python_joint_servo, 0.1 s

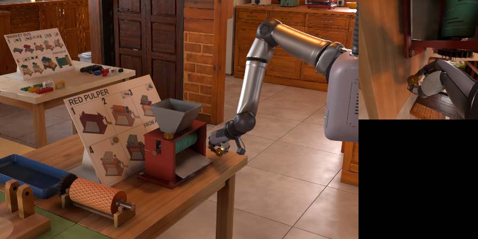R joints 115 32 10 116 28 61 -74, 452 -306 27, -2 -58 -81, 100 -2 0, 12, tips 13 22 104, 13 56 105, 5 37 54, -9 35 48. Torso joints 764. Base. Camera 209 1218 656, 24 -92 -32, -97 -25 1
arm.servo_j([2.002, 0.566, 0.172, 2.021, 0.484, 1.057, -1.295])
arm.gripper.move(0.012)
arm.move_thumb(0.013, 0.022, 0.104)
arm.move_index(0.013, 0.056, 0.105)
arm.move_middle(0.005, 0.037, 0.054)
arm.move_ring(-0.009, 0.035, 0.048)
torso.move(0.764)
base.move(0.000, 0.000, 0.000)

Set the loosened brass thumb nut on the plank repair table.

arm.servo_j([2.105, 0.667, 0.132, 2.053, 0.434, 0.915, -1.291])
arm.gripper.move(0.000)
arm.move_thumb(0.015, 0.040, 0.098)
arm.move_index(0.016, 0.038, 0.098)
arm.move_middle(0.005, 0.037, 0.052)
arm.move_ring(-0.009, 0.036, 0.047)
